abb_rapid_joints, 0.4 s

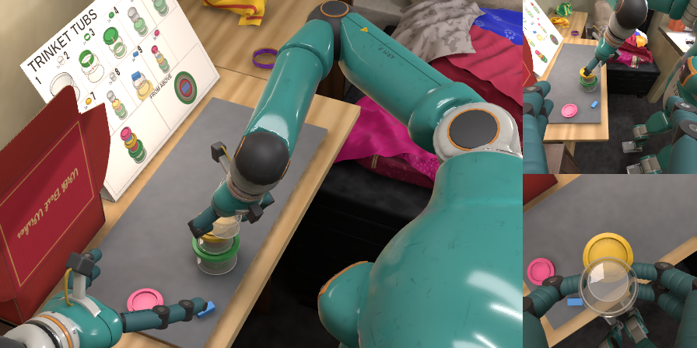R joints 87 63 -69 137 -112 103 37, 399 -203 128, 35 -25 -90, -59 -81 0, 43, tips 0 -33 130, 12 27 131, -12 28 131. L joints 56 45 -5 111 -64 87 -120, 394 78 305, -18 -89 -43, -98 16 7, 126, tips 0 75 145, 12 -74 147, -12 -74 147. Torso joints 462. Base. Camera 80 581 1048, 22 -68 -70, -95 -32 1
T_ROB_R: MoveAbsJ [87.3,63.5,-69.4,136.5,-112.0,102.9,36.6], vmax, fine, tool0;
T_ROB_R: g_MoveTo 43.2;
T_ROB_R: Set_thumb [0.0,-32.8,130.4];
T_ROB_R: Set_index [11.5,27.4,130.7];
T_ROB_R: Set_middle [-11.5,27.7,130.6];
T_ROB_L: MoveAbsJ [56.0,45.3,-5.5,110.8,-64.1,86.6,-120.3], vmax, fine, tool0;
T_ROB_L: g_MoveTo 126.1;
T_ROB_L: Set_thumb [0.0,75.1,145.4];
T_ROB_L: Set_index [11.5,-74.1,146.5];
T_ROB_L: Set_middle [-11.5,-74.1,146.5];
Set_torso [461.8];
Set_base [0.0,0.0,0.0];

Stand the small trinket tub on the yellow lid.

T_ROB_R: MoveAbsJ [87.2,63.9,-69.4,136.4,-112.1,102.5,36.1], vmax, fine, tool0;
T_ROB_R: g_MoveTo 28.3;
T_ROB_R: Set_thumb [0.0,-27.6,129.0];
T_ROB_R: Set_index [11.5,22.5,129.5];
T_ROB_R: Set_middle [-11.5,23.2,129.1];
Set_base [-0.1,0.0,0.0];
